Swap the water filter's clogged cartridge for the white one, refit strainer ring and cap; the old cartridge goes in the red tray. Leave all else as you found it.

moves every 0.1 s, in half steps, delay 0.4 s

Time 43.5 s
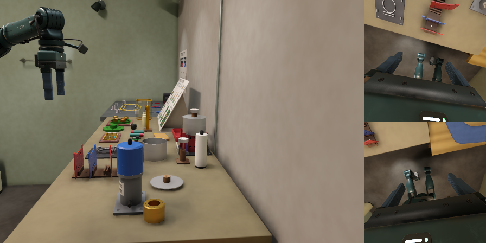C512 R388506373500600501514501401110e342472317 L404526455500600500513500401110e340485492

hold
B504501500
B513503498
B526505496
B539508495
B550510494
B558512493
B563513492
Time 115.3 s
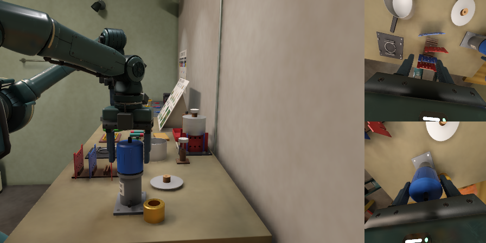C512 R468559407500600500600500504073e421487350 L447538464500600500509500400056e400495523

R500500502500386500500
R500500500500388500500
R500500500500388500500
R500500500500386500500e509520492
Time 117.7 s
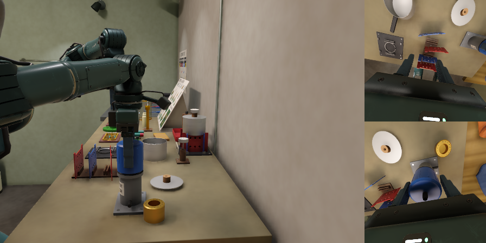C512 R468559407500600500521500402073e433513341 L446538464500600500509500400056e400495523

hold
R500502500500500500460
R500500500500500500460
R500500500500500500460
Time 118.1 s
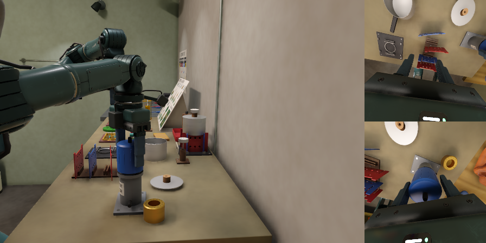C512 R468559407500600500565500424073e434514341 L447538464500600500509500400056e400495523

R498500500500500500490
R498500500500504500490
R498500500500516500490
R498500500500534500500
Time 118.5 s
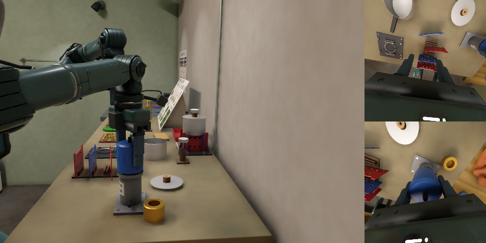C512 R468559407500600500566500425062e434514341 L447538464500600500509500400056e400495523

R498500500500566500500
R498500500500594500500
R500500500500610500500
R500500500500612500500
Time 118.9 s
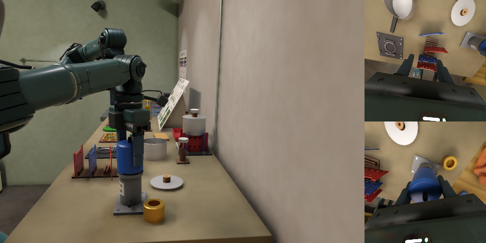C512 R468559407500600500562500422062e434514341 L447538464500600500509500400056e400495523

R500500500500612500500e494482499
R500500500500612500500
R500500500500612498500
R500500498500610498500
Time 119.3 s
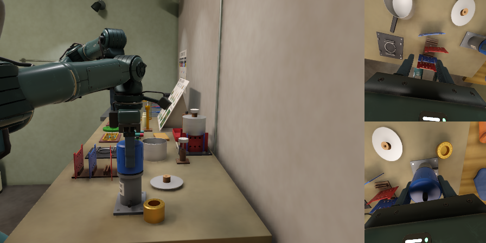C512 R468559407500600500508500400062e433512341 L447538464500600500509500400056e400495523

R500500498500610498500e492482500
R500500498500612498500
R500500498500612498500
R498502498500610498500
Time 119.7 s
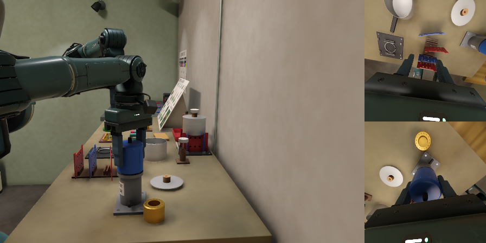C512 R468559407500600500433500426062e432509342 L447538464500600500509500400056e400495523

R498502498500610498500e490478502
R498502498498612498500
R497502496498612498500
R497502496498610498500
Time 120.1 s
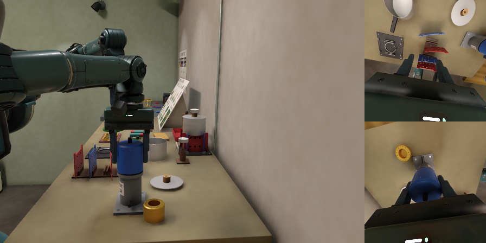C512 R468559407499600500400499496062e431506342 L447538464500600500509500400056e400495523

R497502496498610498500e489476506
R497502496498610498500
R497502496498610498500
R495502497498612500500
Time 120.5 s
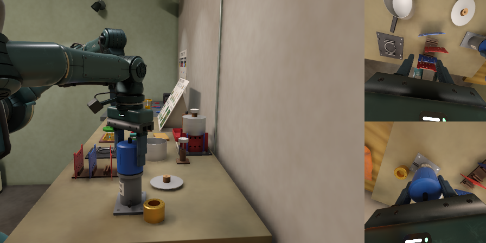C512 R468559407500600501428499569062e429502343 L447538464500600500509500400056e400495523

R496502499498612500500e486472513
R496502499498610500500
R496502499498610500500
R496502499498610500500
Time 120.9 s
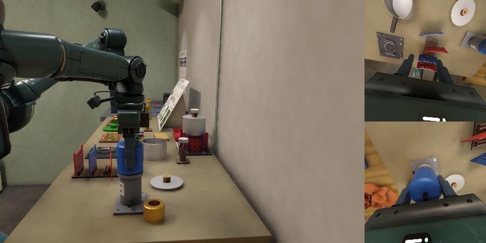C512 R469559407500600501498499600062e427498344 L447538464500600500509500400056e400495523

R496502499498610500500
R496502499498612500500
R498502498498612502500
R498502498498606502500
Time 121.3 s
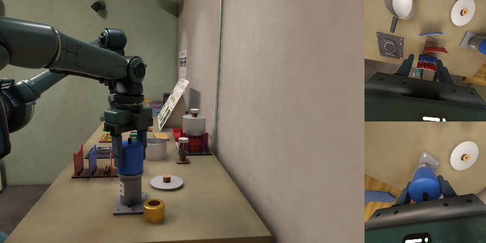C512 R468559407500600501571499570062e425493346 L447538464500600500509500400056e400495523

R498502498498582502500e486478521
R498502498498552502500
R498502498498526502500
hold
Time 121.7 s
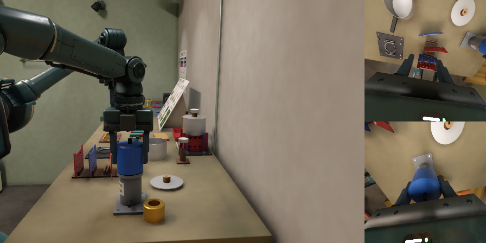C512 R468559407501600501600499498062e422488349 L447538464500600500509500400056e400495523

hold
R498502498498498502512
hold
hold
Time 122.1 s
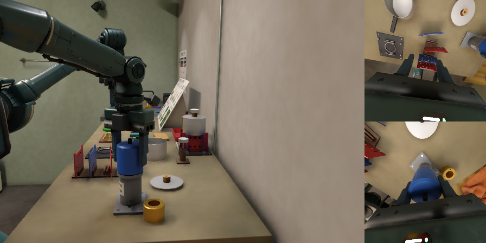C512 R468559407501600500590500456062e420485352 L447538464500600500509500400056e400495523

R500500500500500500500
R500500500500498500500
R500498500500484500500
R500498502500464500500
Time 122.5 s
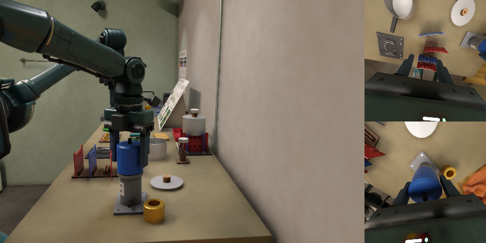C512 R468560407500600500590500456074e420485353 L447538464500600500509500400056e400495523

R500498502500432500500
R500500500500404500500
R502500498500390502500
R500500500500386502500
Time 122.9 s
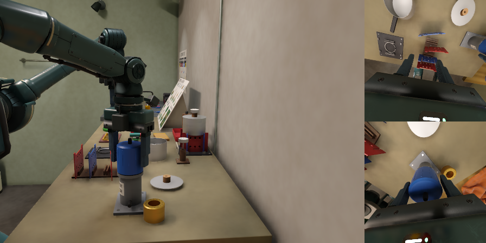C512 R468560407500600500593500463074e420485352 L447538464500600500509500400056e400495523

R500500500500384500500
R500500500500384500500e511522485
R500500500500386500500
R500500502500386502500
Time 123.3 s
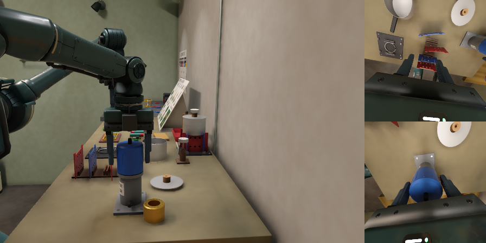C512 R468559407500600500595500530074e423489349 L447538464500600500509500400056e400495523

R500500500500386502500
R500500500500384500500e510520490
R500500500500384500500
R500500502500386500500
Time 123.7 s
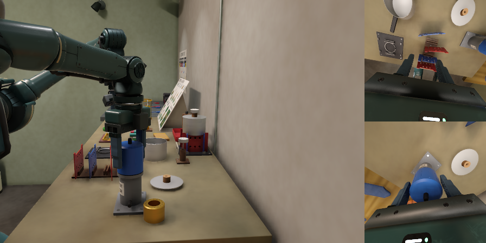C512 R468559407500600500542500591074e426494346 L447538464500600500509500400056e400495523

R500500500500386502500
R500500500500386502500e505516493
R500500500500384500500
R500500500500388500500
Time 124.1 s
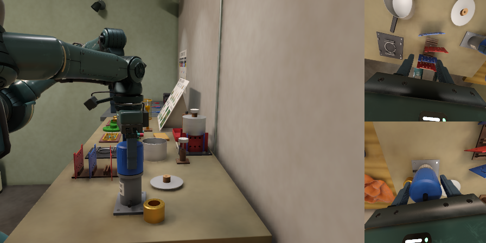C512 R468559407500600499461501592074e428499344 L446538464500600500509500400056e400495523

R500500500500408500500
R500500500500436500500
R500500500500466500500
hold
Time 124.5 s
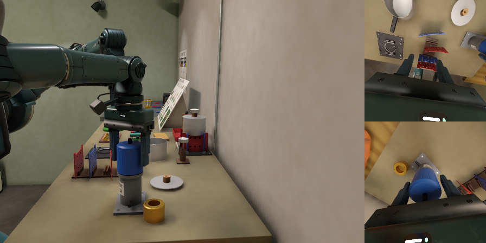C512 R468559407500600500406500534074e430503342 L447538464500600500509500400056e400495523

R500500500500498500500
R500500500500500500486
hold
hold
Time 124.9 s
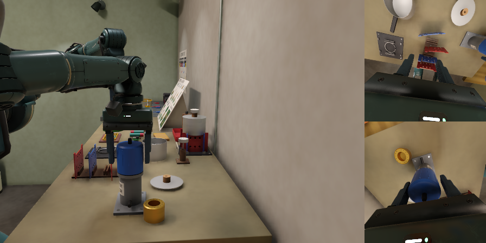C512 R468559407500600500400500495074e431506342 L447538464500600500509500400056e400495523

hold
R498500500500502502496
R498500500500516502500
R498500500500534500500
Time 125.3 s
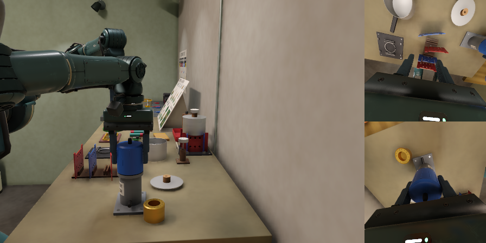C512 R468559407501600500400501494062e431506342 L447538464500600500509500400056e400495523

R498500500500568500500e495484503
R498500500500596500500
R498500500500612500500
R498500500500614500500
R498500500500614500500e489476506
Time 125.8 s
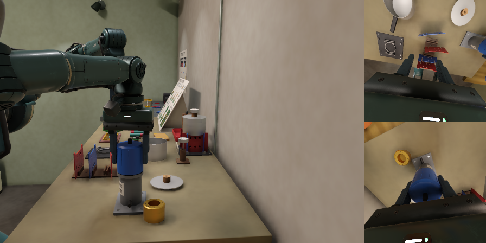C512 R468559407501600500400501506062e431506342 L447538464500600500509500400056e400495523

R498500500500614500500
R500500500500614500500
R500500500500614498500
R500500498500616498500
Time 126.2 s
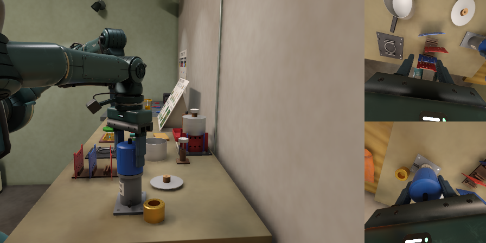C512 R468560407500600500431500572062e430502343 L447538464500600500509500400056e400495523

R500502498500616498500e486474509
R500502498500614498500
R500502498500610498500
R499502496498596498500
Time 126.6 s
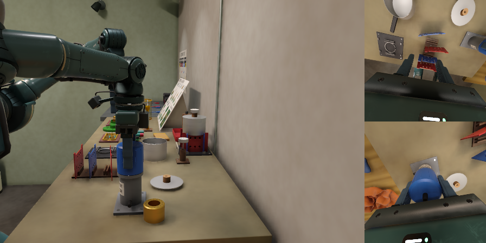C512 R468560407499600500506500600062e428498344 L447538464500600500509500400056e400495523

R499502496498578498500
R499502496498560498500
R499502496498546498500
R499502496498532498500
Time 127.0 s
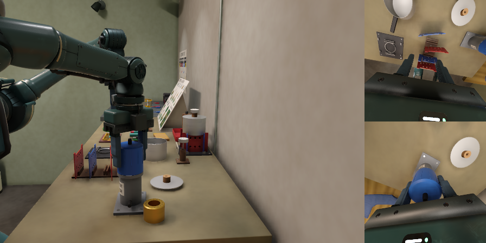C512 R468560408499600501577500564062e425493347 L447538465500600500509500400056e400495523

R499502496498520498500
R499502496498510498500
hold
hold
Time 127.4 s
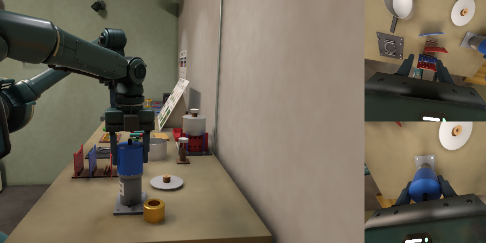C512 R468560408499600501597500523062e424490348 L447538464500600500509500400056e400495523

R499502496498514498500
R499502496498528498500
R499502494498534498500e490484510
R499502494498534498500
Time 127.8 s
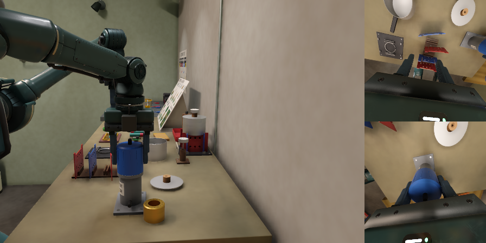C512 R468560408500600501599500513062e423490348 L447538464500600500509500400056e400495523

R497502495498534498500
R499502494498540500500
R497502495498546500500
R497502496498544500500
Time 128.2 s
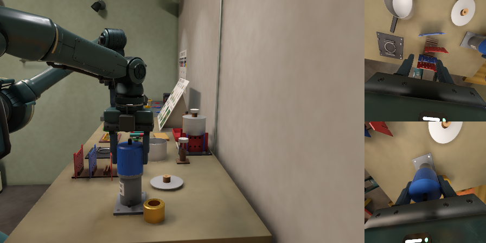C512 R468560408500600501600500498062e422488350 L447538464500600500509500400056e400495523

R497502496498532500500
hold
R497500496500510500500
hold
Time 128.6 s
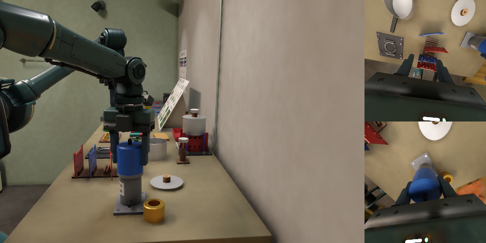C512 R468560408500600501598500478062e421487351 L447538464500600500509500400056e400495523

R500500500500500500500
hold
hold
hold
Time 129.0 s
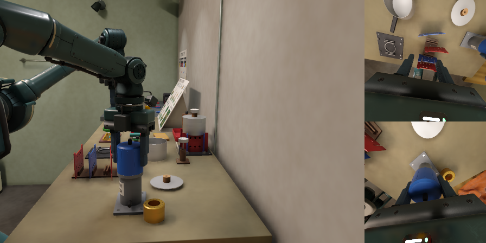C512 R468560407500600500595500468061e421486352 L447538464500600500509500400056e400495523

R500500500500498500523
hold
hold
hold
R500498500
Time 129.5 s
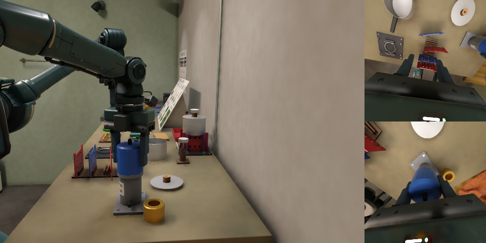C512 R468560407500600500595500467061e421486352 L447538464500600500509500400056e400495523

R498488498500506500500
R498474498500508500500
R500448498500506500500
R500422500
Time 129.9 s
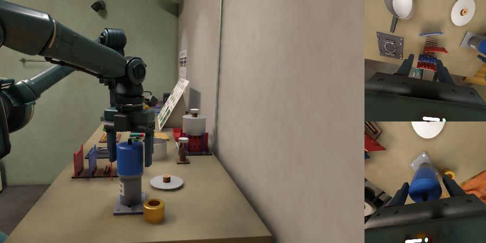C512 R468560407500600500595500468084e421486352 L447538464500600500509500400056e400495523

R498414490
R497422476
R497444446
R495464417
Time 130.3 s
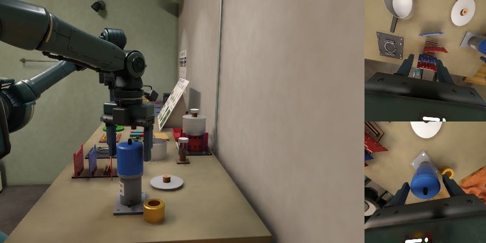C512 R468556407500600500594500465084e419484352 L447538464500600500509500400056e400495523

R494482411
R495494426
R498500451
R498502472
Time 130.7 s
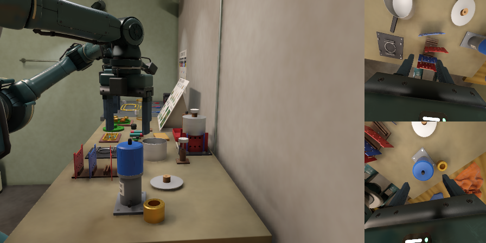C512 R468538402500600500593500464084e414480348 L447538464500600500509500400056e400495523

hold
R500500498
hold
hold
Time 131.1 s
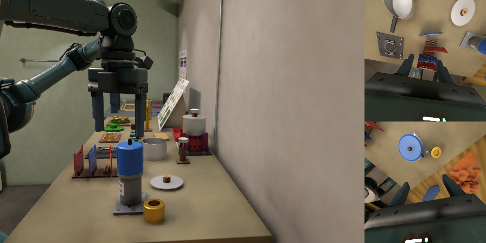C512 R467536386500600500593500464084e410481336 L447538464500600500509500400056e400495523

R500502500
hold
hold
hold
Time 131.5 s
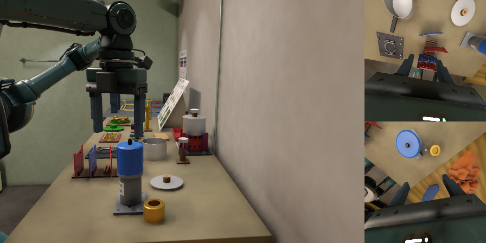C512 R466536385500600500593500464084e409481335 L447538464500600500509500400056e400495523

hold
hold
hold
hold
hold
